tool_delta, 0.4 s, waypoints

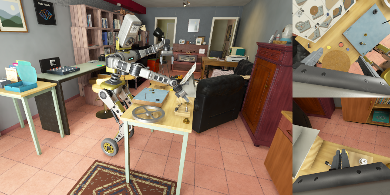R 343 488 1176, 66 74 12, 19 -1 -98, 4. L 219 273 1637, 7 97 -25, -96 0 -28, 110. Base. Camera 581, 1 37 93, 100 -2 0

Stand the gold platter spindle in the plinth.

R503467454500500500496 L500500500 B500500500
